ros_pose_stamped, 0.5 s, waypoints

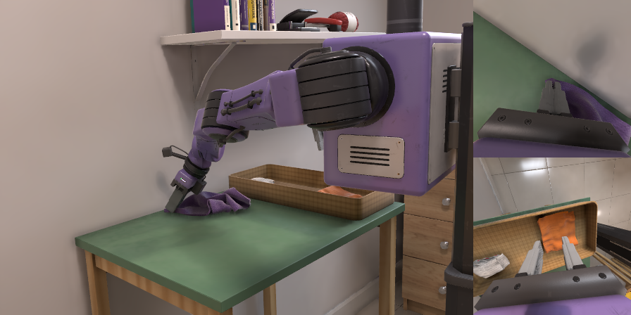R 377 -366 937, -25 3 -97, -96 12 26, 39. L 685 -26 800, 54 18 -82, 32 -95 0, 4. Base. Camera -240 883 1185, 59 -78 -20, -80 -60 -5
right_pose: {position: {x: 0.3774, y: -0.3660, z: 0.9372}, orientation: {x: 0.657, y: -0.743, z: -0.095, w: 0.087}}
right_gripper: {position: 0.0391}
left_pose: {position: {x: 0.6855, y: -0.0260, z: 0.8000}, orientation: {x: -0.942, y: -0.152, z: -0.295, w: 0.048}}
left_gripper: {position: 0.0038}
base: {forward: 0.0000, left: 0.0000, turn_left: 0.000}

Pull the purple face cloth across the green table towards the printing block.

right_pose: {position: {x: 0.3629, y: -0.3534, z: 0.9331}, orientation: {x: 0.657, y: -0.743, z: -0.095, w: 0.088}}
left_pose: {position: {x: 0.6103, y: 0.0411, z: 0.8300}, orientation: {x: -0.950, y: -0.311, z: -0.014, w: 0.004}}
left_gripper: {position: 0.0024}
